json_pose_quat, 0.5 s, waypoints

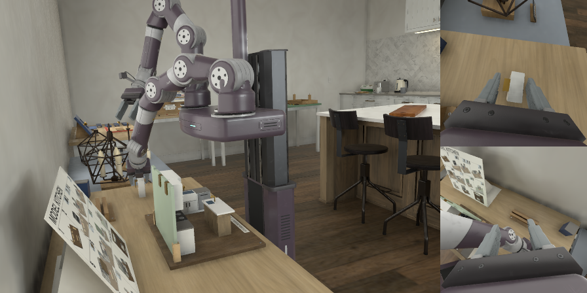R 320 -261 1161, 52 42 -74, 64 -77 1, 58. L 280 -370 871, -5 -65 -75, -100 9 -1, 55. Base. Camera 468 1127 1276, -35 -92 -19, -93 37 -5
{"right": {"position": [0.320, -0.261, 1.161], "rotation": [0.119, -0.878, -0.319, -0.337], "gripper": 0.058}, "left": {"position": [0.280, -0.370, 0.871], "rotation": [0.257, 0.631, -0.692, 0.238], "gripper": 0.055}, "base": [0.000, 0.000, 0.000]}

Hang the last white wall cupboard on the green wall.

{"left": {"position": [0.279, -0.362, 0.887], "rotation": [0.257, 0.631, -0.693, 0.237], "gripper": 0.028}}
